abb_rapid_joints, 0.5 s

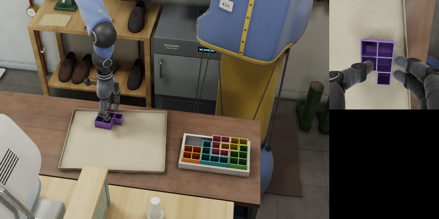R joints 113 43 -123 112 -68 9 -43, 707 -270 61, -1 1 -100, -95 -32 1, 39, tips 0 -31 177, 15 30 178, -15 30 178. Torso joints 699. Base. Camera 1671 592 1266, -62 -39 -68, -53 85 1
MoveAbsJ [113.1,43.3,-123.4,112.5,-67.9,9.3,-42.6], vmax, fine, tool0;
g_MoveTo 38.6;
Set_thumb [0.0,-31.4,176.5];
Set_index [15.2,29.7,178.2];
Set_middle [-15.2,29.7,178.1];
Set_torso [698.7];
Set_base [0.0,0.0,0.0];

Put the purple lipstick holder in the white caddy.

MoveAbsJ [112.5,43.0,-124.3,112.3,-66.8,8.4,-42.4], vmax, fine, tool0;
g_MoveTo 39.0;
Set_thumb [0.0,-31.5,176.8];
Set_index [15.2,30.2,178.3];
Set_middle [-15.2,30.2,178.2];
Set_base [0.0,0.1,0.0];
